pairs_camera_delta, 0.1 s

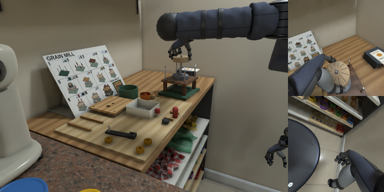R 791 405 1224, 25 97 6, -60 11 79, 60, tips 15 9 125, 21 84 126, 4 85 125, -12 85 122, -28 87 109. L 205 -211 1123, 20 76 62, 87 16 -47, 82, tips 14 -1 125, 24 -98 126, 6 -98 126, -10 -43 56, -22 -42 51. Camera 1308, -1 -94 -35

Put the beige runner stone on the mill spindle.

R: position x=+0 y=+0 z=+0 grip=-1 thumb thumb_x=+0 thumb_y=+0 thumb_z=+0 index index_x=+0 index_y=-1 index_z=+0 middle middle_x=+0 middle_y=-1 middle_z=+0 ring ring_x=+0 ring_y=+0 ring_z=+0 little little_x=+0 little_y=+0 little_z=+0 | L: position x=+0 y=+27 z=+10 rotation rx=+0.1 ry=+0.0 rz=+0.0 grip=-15 thumb thumb_x=+2 thumb_y=-40 thumb_z=-5 index index_x=-2 index_y=+19 index_z=+2 middle middle_x=+0 middle_y=+20 middle_z=-1 ring ring_x=+0 ring_y=+0 ring_z=+0 little little_x=+0 little_y=+0 little_z=+0
